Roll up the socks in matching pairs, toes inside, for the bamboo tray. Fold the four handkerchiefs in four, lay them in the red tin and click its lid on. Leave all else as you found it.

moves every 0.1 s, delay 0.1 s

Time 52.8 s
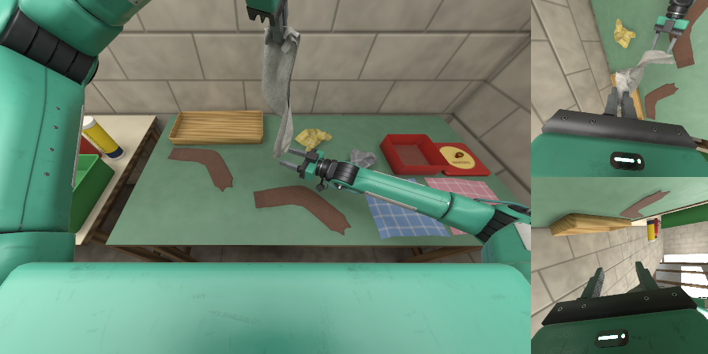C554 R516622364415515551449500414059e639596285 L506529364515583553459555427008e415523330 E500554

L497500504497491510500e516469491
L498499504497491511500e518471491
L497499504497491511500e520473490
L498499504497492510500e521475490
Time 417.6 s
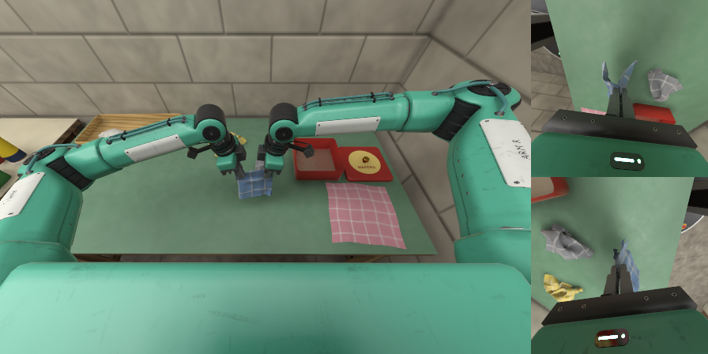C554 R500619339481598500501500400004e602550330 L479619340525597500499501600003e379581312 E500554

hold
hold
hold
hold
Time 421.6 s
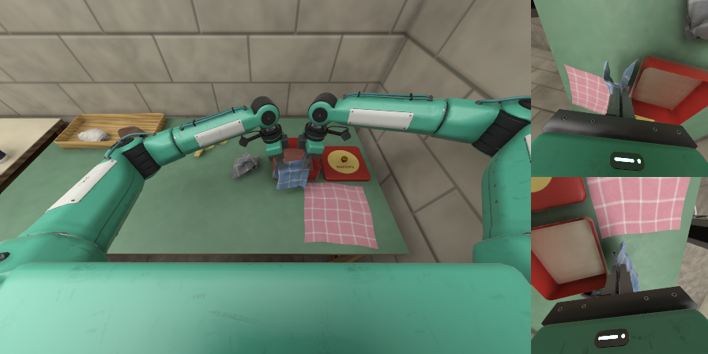C554 R534626354491599485501485401004e620553319 L514625355529595486499515599003e413586328 E500554

R506512515497500500500 L506511515497500500500
R505511516498500500500 L505512516497500500500
R505511517e489505507 L505511517
R504510517 L504510517
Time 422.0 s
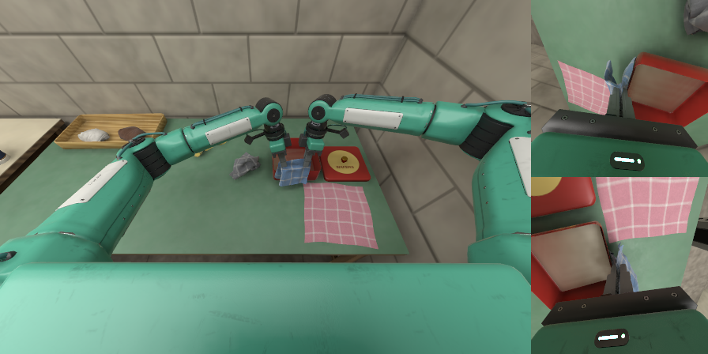C554 R537631361492598480501480402004e617556321 L517630362529594481500520598003e419587328 E500554

R504509517500500500500 L504509517
R504509516 L504509516
R504508517 L504508516
R504508517 L503508517
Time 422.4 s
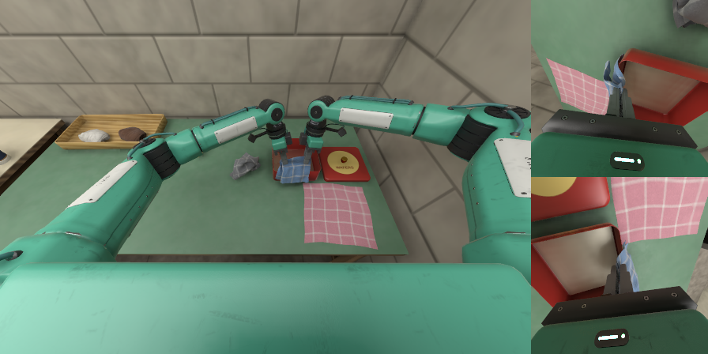C554 R539637369491597479501479402004e614559322 L519635369529594480500521598003e425588329 E500554

R503508516 L503508516
R503510516 L502510516
R502512516501501499500 L502512516
R502513517502500499500 L502513517501499500500
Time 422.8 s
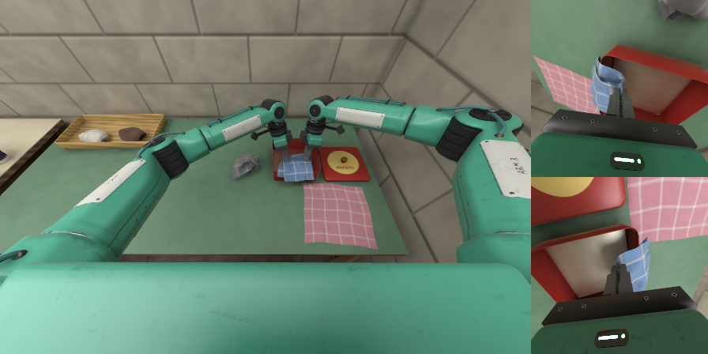C554 R541641376491597479501479402004e610562324 L520640377529594480500521598003e431588330 E500554

R502513517502500500500 L502513516502499500500
R501514515502500500500e486508506 L501514515503500500500
R500514514503500500500e487506506 L500514514503500500500
R499514514504500500500 L499514514503500500500
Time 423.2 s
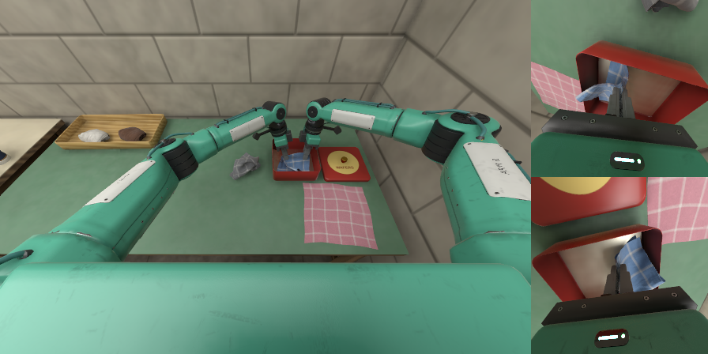C554 R542647383492598481501481402004e606565326 L521646384529594482499519598003e438589329 E500554

R499515515504500500500 L499515514504500500500
R500516514504500500500 L499516514504500500500
R500515512504500500500 L499516512504500500500
R500512510 L499513510504500500500
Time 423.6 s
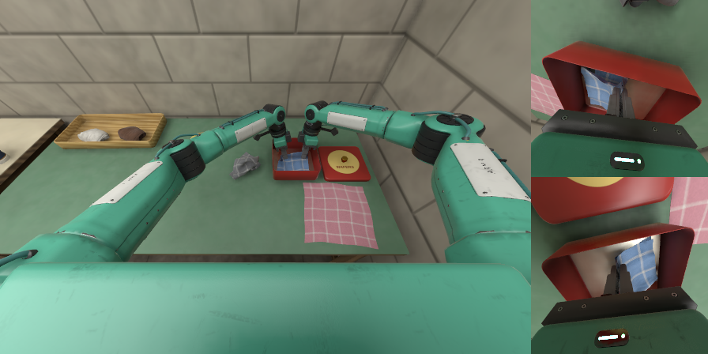C554 R542653390491599486501486401004e602568328 L521652390529595487499514599003e443589329 E500554

R499509507503500499500 L499509507
R499504503 L499504503
R499501500501500500500 L499500500501500500500
hold
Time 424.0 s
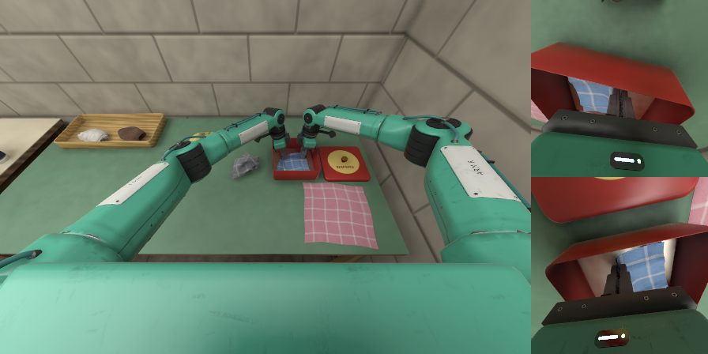C554 R542658393492599490501490401004e599570328 L521656394529595490499511599003e446590328 E500554

hold
hold
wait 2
L498499498
hold
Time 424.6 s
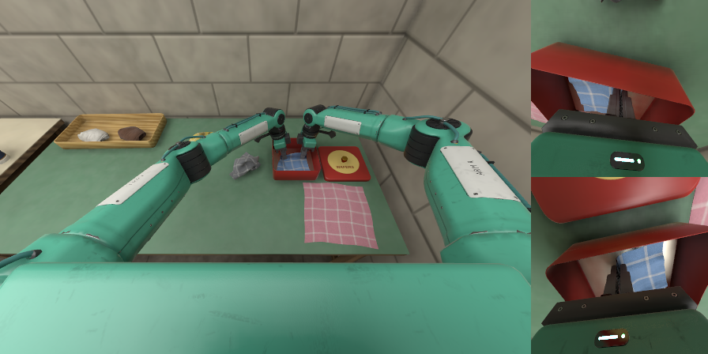C554 R542658393491599490501490401004e599570328 L521656394529595490499510599003e446590328 E500554

hold
hold
R500501500501500500500 L500501499501499500500
R500503502502500500505 L500503500502499500510
R499502502 L500503501502500500507
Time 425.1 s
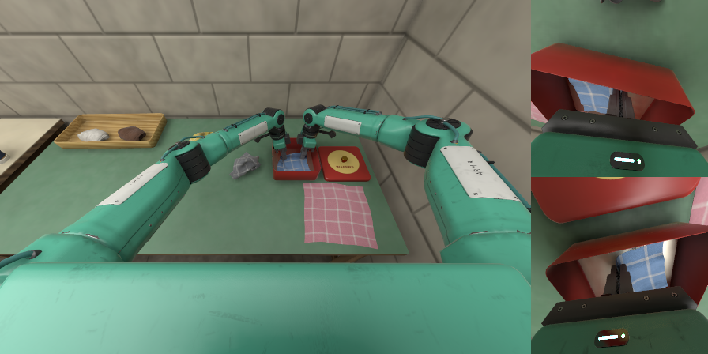C554 R542658393491599490501490400004e599571328 L521657394529595491499510600003e446590328 E500554

R499500502500500500513 L499501502501500500506
R499499503 L499499502
R500499504500500500522 L499498503500500499514
R499499504 L500498503
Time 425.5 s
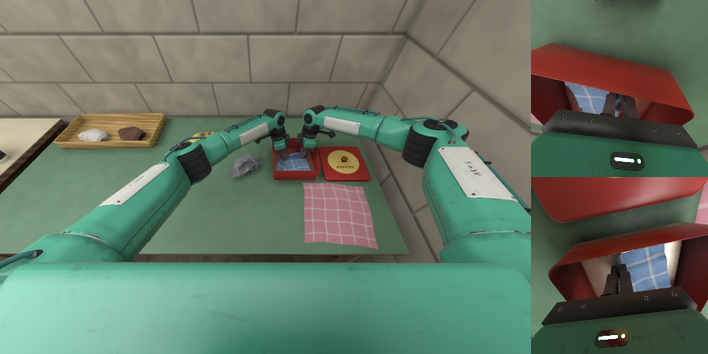C554 R542659395491599491501491400008e598571328 L521658395529595493498508600013e447590328 E500554

R499499504501500500508 L499499503500500500522
R499498504 L499499504
R499498503500500500509 L499498504500500500509
R499499503 L499498503
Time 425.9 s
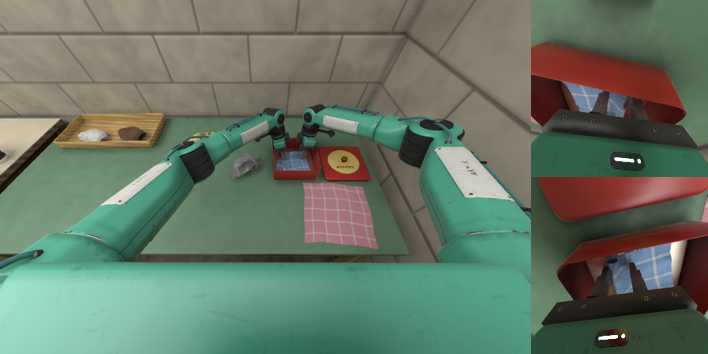C554 R542659397491599491501491400035e597572329 L521658397529595492499509600035e449589328 E500554

R500499503 L499498503
R500496504501500499500 L499496503
R500493504 L499493504501500500500
R499490504501500500500 L499490504502500500500
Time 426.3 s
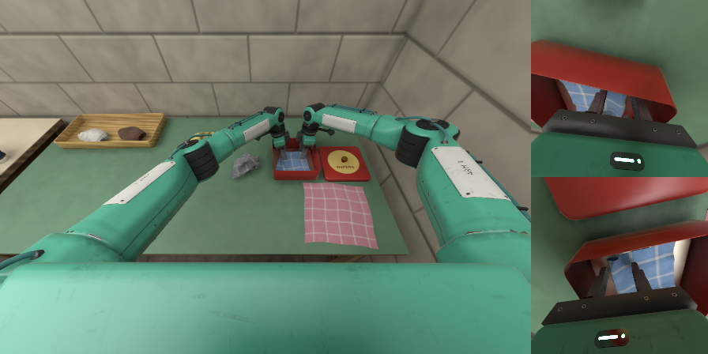C554 R542659399491599491501491400044e595572329 L521657399530595492499509600044e452588328 E500554

R499487504502500500500 L499487503502500500500
R499485503e499491502 L498485502502500500500e499490503
R499483501502500500500 L497483501502500500500
R500480499502500500500 L495480498502500500500
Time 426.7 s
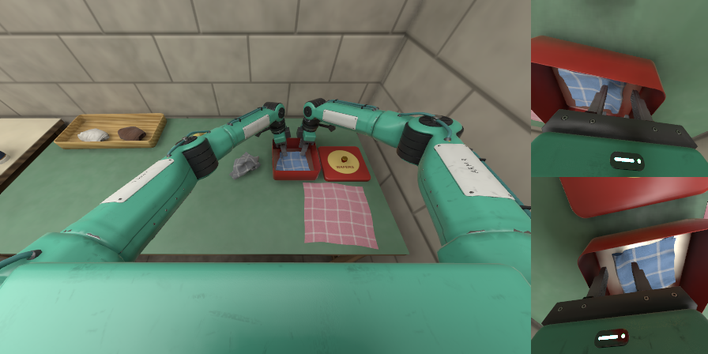C554 R542654401491599493501493400044e595569330 L521653402529595494499506600044e451586329 E500554

R500477496503500500500 L492477494502500500500
R500473493 L486473489502500500500
R500469491502500500500 L482469486502500500500
R500468490502500500500e512482497 L479468485502500500500
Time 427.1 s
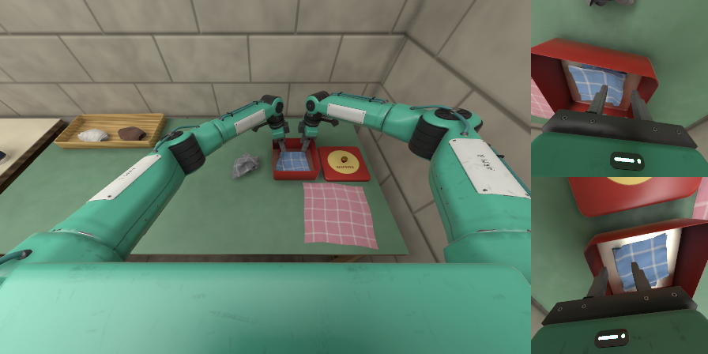C554 R542645400491600497501497400044e600564329 L518644400529596497499503600044e441583331 E500554

R501470490502500500500 L479470485502500499500e466493501
R501476492501500500500 L483477488e475492500
R501481494 L487482491501500500500
R500491496500500500500 L493492494
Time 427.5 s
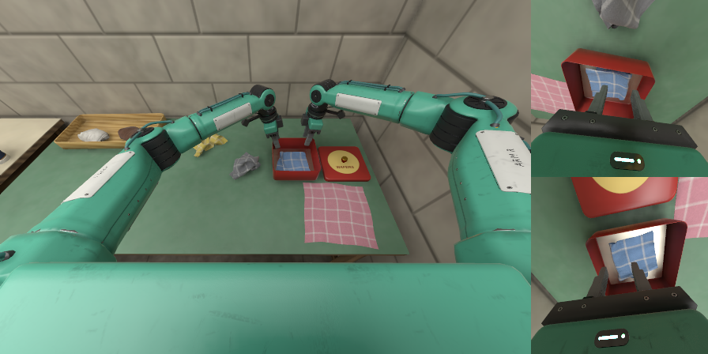C554 R543633397491600500501500400044e606556327 L511632395530595501498500600044e425581332 E500554

L497496498
R500499499 L500499499
hold
hold
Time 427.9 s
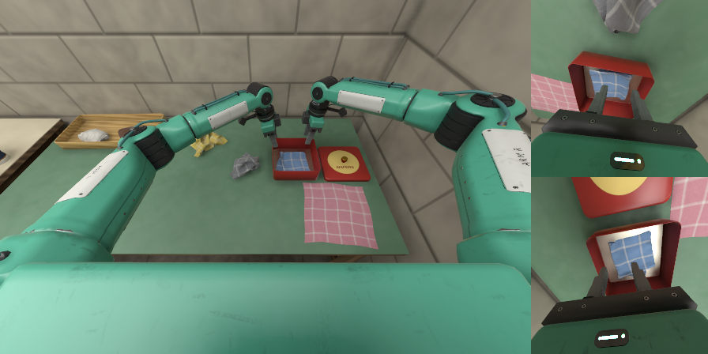C554 R543631396491600500501500400044e607555326 L509630393529596501499500600044e423580331 E500554

hold
hold
R499499498
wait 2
R499498499
hold
R500498500 L500499498500499500500
R502497500 L501500497500496501500
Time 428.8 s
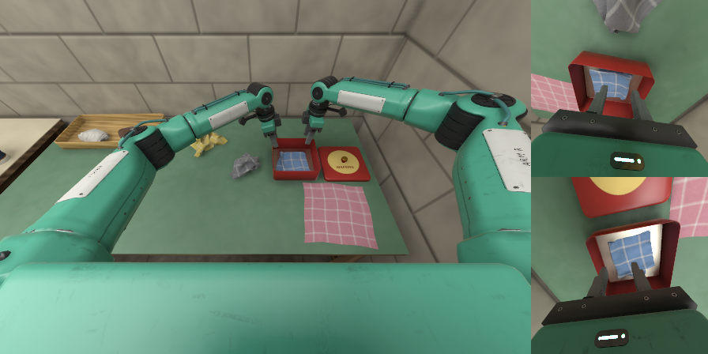C554 R543631396491600499501500400044e607555326 L509630393529596501498500600044e423580331 E500554

R505496501 L503502495499493503503
R507495502 L505503494499492504500
R508495503 L506503493499490504500
R508494503 L505503493499489505500
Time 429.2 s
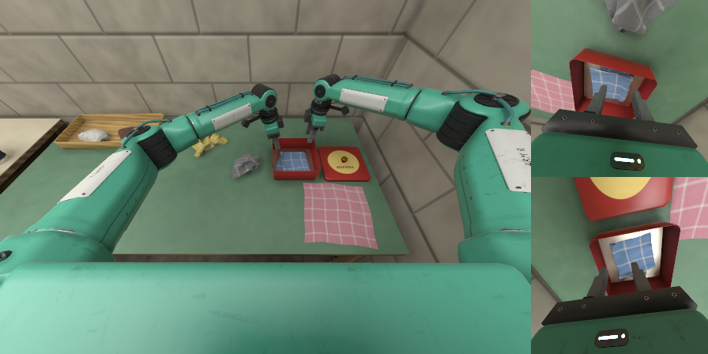C554 R545630397491600500501500400044e608555326 L511631392525597502488501599047e424580332 E500554

R508493503 L505504492499488505504
R509493503 L506505491499487506500
R509493503501500500500 L507506491498487506500
R509493504 L506506492498487506500
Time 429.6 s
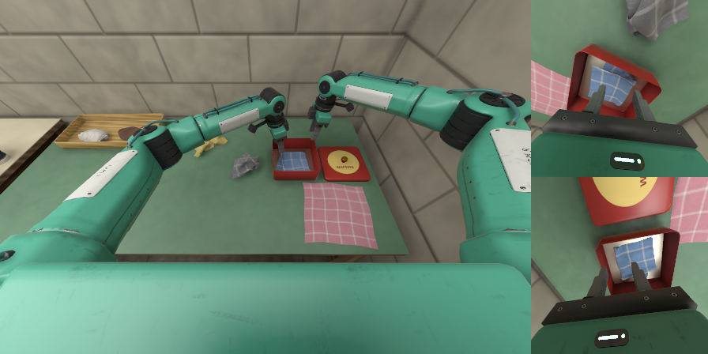C554 R549627399491600500501500400044e609554325 L514634389517599504470501596051e428580332 E500554

R508493504 L506506492499488505503
R507493503 L505507493499488505500
R505493502 L505510493499489504500
R505494502 L505513493498489503500
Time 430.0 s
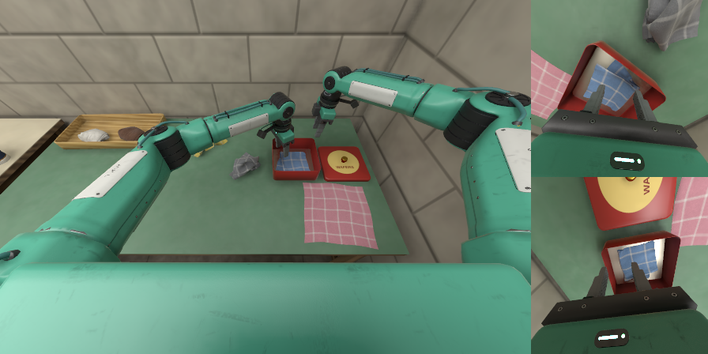C554 R552625401491600500501500400044e610553325 L516637386508600504454500589054e434580332 E500554

R505494502 L505518493498489503500
R505494503 L505523494498490503500
R504494502 L504526494498490503500e517508497
R503494502 L504525494498490503500
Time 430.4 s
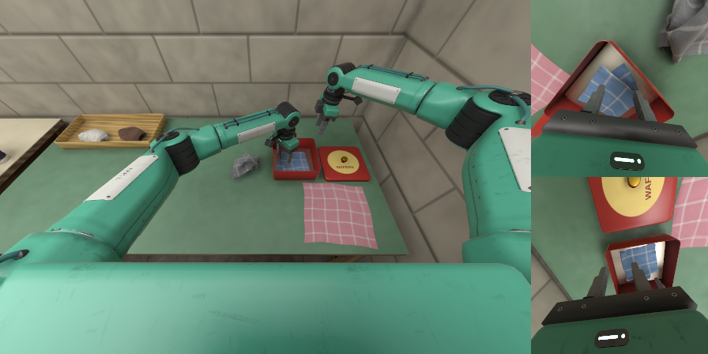C554 R555623403491600500501500400044e611553325 L519646384503600502440501580054e439584331 E500554

R503494501 L503522495499492502500
R502495501 L503518496499494501500
R501497500 L500510498500496501500
L500504497
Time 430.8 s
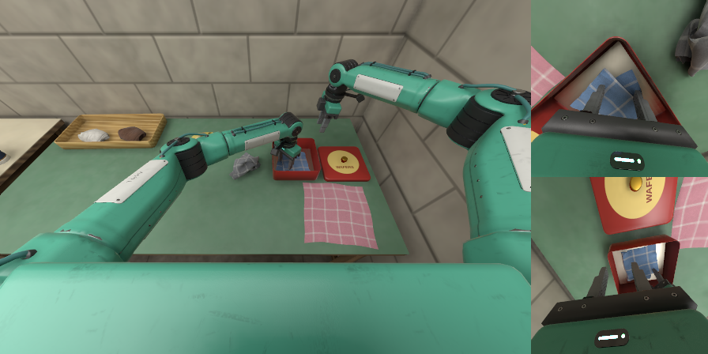C554 R556621404491600500501500400044e611552325 L520655382500600500432500573054e444587330 E500554

L499500498
hold
hold
L498502499499499499504
L497506498498498498508
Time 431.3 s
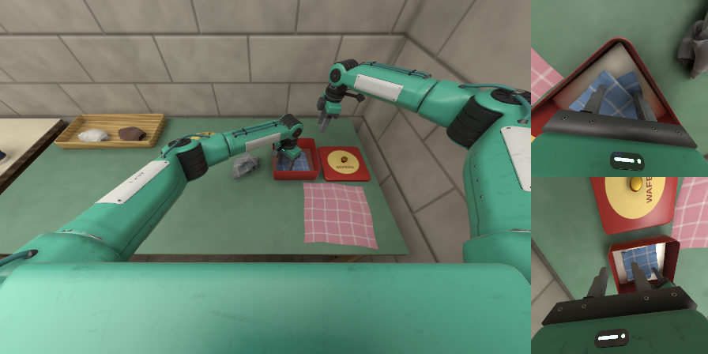C554 R556621404491600500501500400044e611552325 L521656382500600500431500573054e445588329 E500554

L496508498498497498500
L496507498499497498500
L497504498
hold
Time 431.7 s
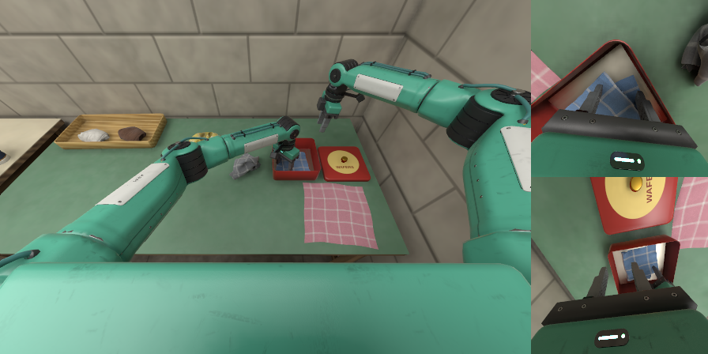C554 R556621404491600500501500400044e611552325 L519659382502600498429503570062e444590328 E500554

hold
hold
L499500499
L499501499
L500501499
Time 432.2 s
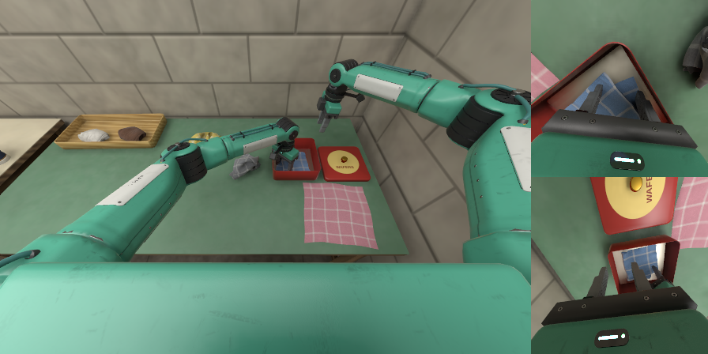C554 R556621404491600500501500400044e611552325 L519660382503600498428504570062e443591328 E500554

L499502498
hold
hold
L499501499
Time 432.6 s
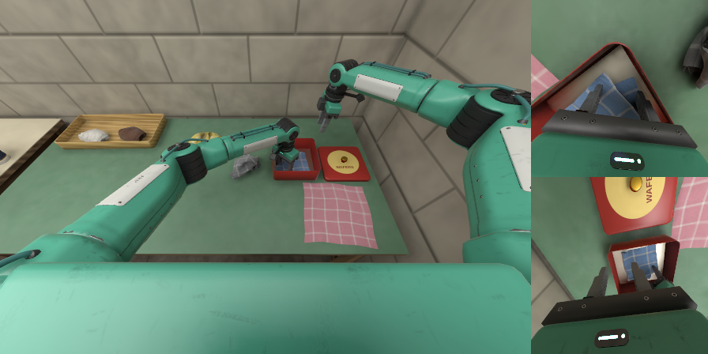C554 R556621404491600500501500400044e611552325 L519660382503600498428503570062e444591328 E500554

L499501499499500500495
L498501499
L498501500499500499494
L497502500
L497501500500500500495
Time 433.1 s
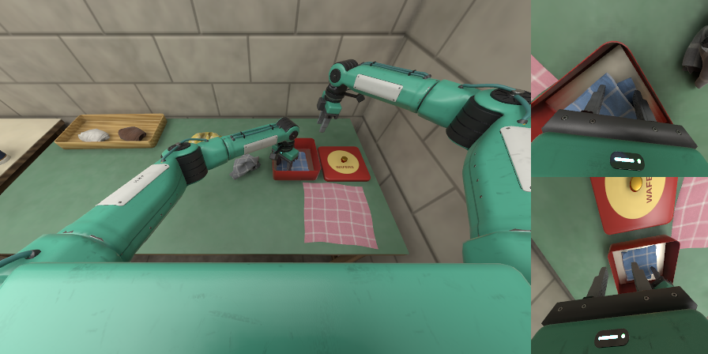C554 R556621404491600500501500400044e610552325 L519660382503600498428503570052e444591328 E500554

L496501501
L497502501499500500496
L496502501
L496501501500500500495
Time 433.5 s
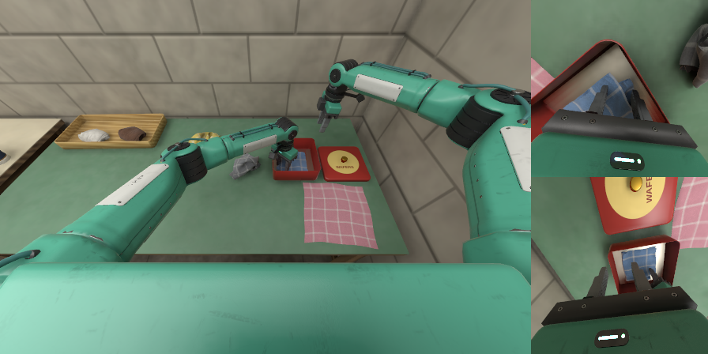C554 R556621404491600500501500400044e611552325 L518660383502600498429503570043e444591329 E500554

L496501501
L497502501500500499495
L496502501
L496501501499500500495
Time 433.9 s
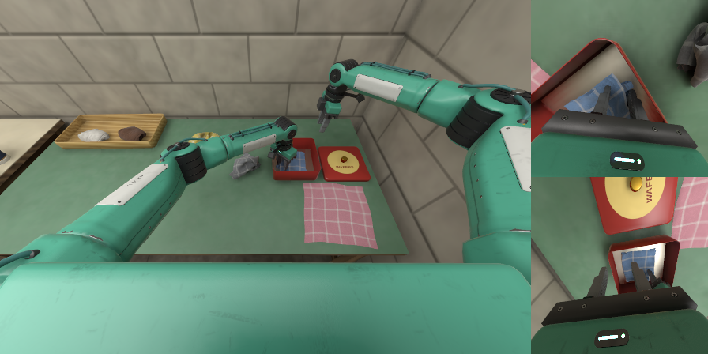C554 R556621404491600500501500400044e611552325 L518660384503600498429503570033e443591329 E500554

L496502501
L496502501500500500497
L497502500500500500490
hold
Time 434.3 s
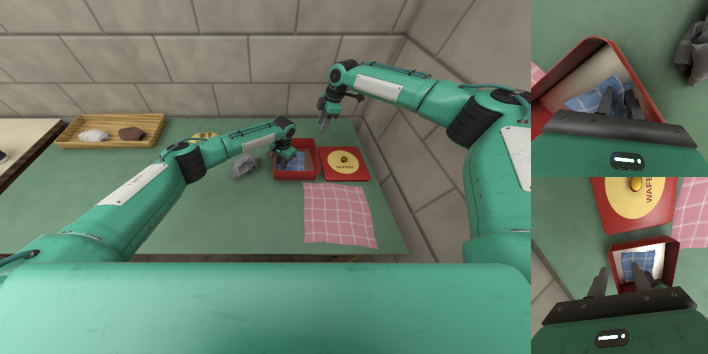C554 R556621404491600500501500400044e610552325 L517660385503600497429504570025e443591329 E500554

L498501498500500500509
hold
hold
hold
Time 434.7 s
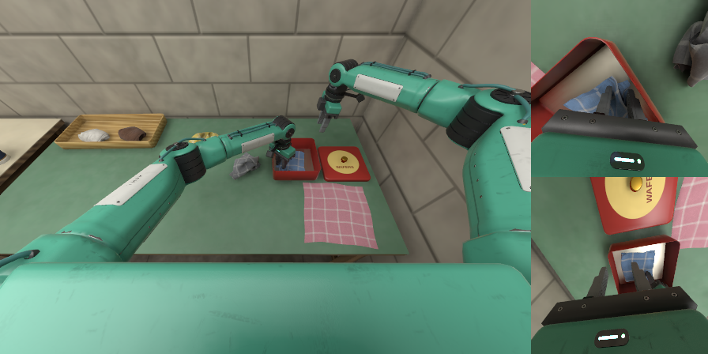C554 R556621404491600500501500400044e611552325 L516660385503600498429504570027e443591329 E500554

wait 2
L499497499
L499494499
L499489499
L499485498500500501508
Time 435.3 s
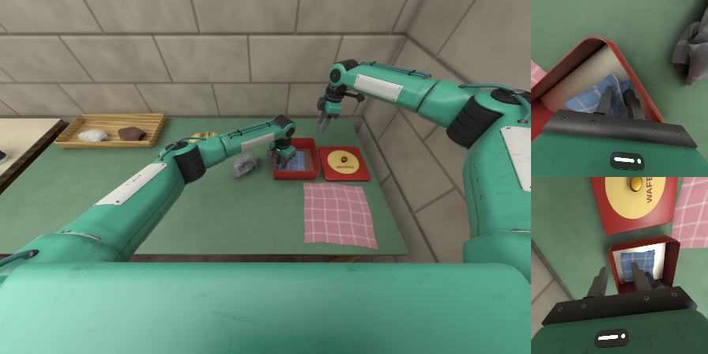C554 R556621404491600500501500400044e611552325 L516659385503600497429504570027e442590329 E500554

L502478496500502501500
L506472493501505501507
L509466490502508501500
L511464487502510501508
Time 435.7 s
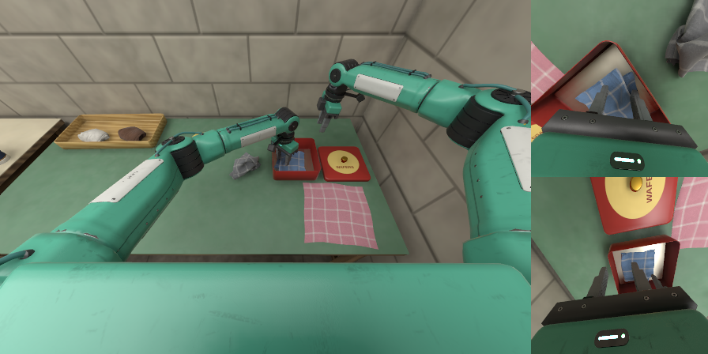C554 R556621404491600500501500400044e611552325 L518649383502600498432502573042e442587330 E500554

L510467488501509501500
L508476490500507502500
L504487494500504501500e505490503
L501495497e503494502
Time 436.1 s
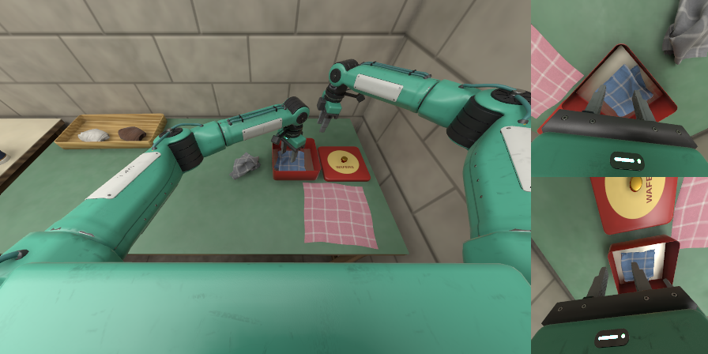C554 R556621404491600500501500400044e611552325 L522638379500600500441500580050e442582332 E500554

Le501499500
hold
L499499498500500500507
L501498494501503500500
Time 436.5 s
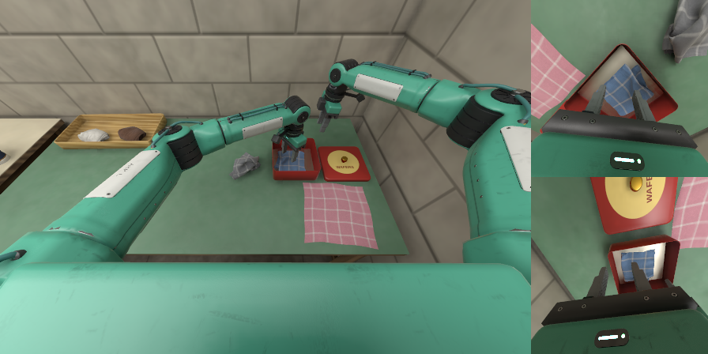C554 R556621404491600500501500400044e611552325 L523637379499600500442500581050e442580332 E500554

L504497488501506499509
L506497483500508499500
L508497479500509498507
L509497476501511498500
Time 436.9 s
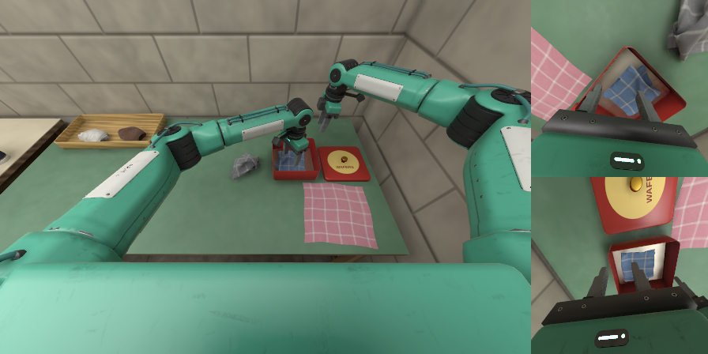C554 R556621404491600500501500400044e611552325 L524636375500600500448500585064e441580332 E500554

L510497474501512498507
L510497473500513498500
L510497472500513498508
L510497471501513498500
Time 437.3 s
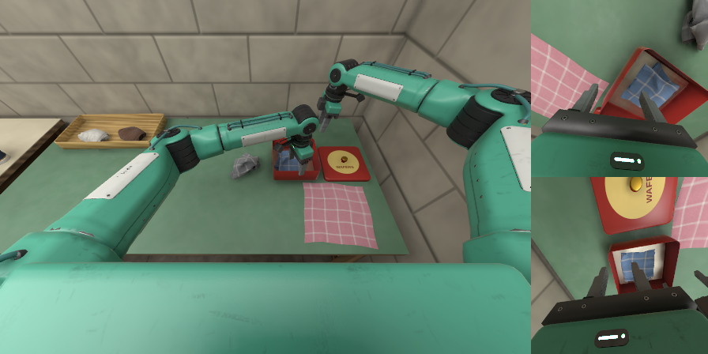C554 R556621404491600500501500400044e611552325 L530635363503600501465500594085e440582332 E500554

L510498471501512499503
L510502471500512499500e504502499
L510507469500513499504
L510513467500513500500
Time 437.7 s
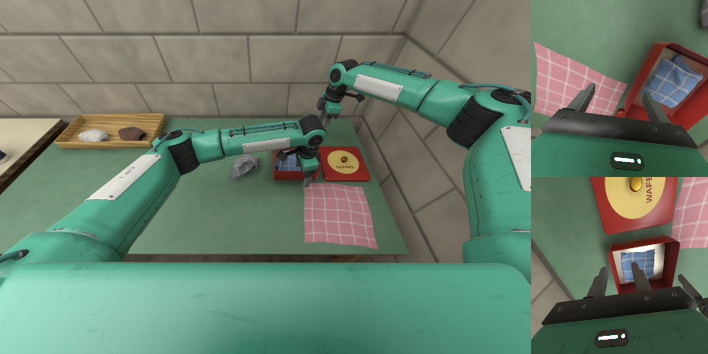C554 R556621404491600500501500400044e611552325 L534636351505600501483500599093e441583331 E500554

L510518465500513500504
L510521465500513500500
L508523469500511500504
L507523475499509500500
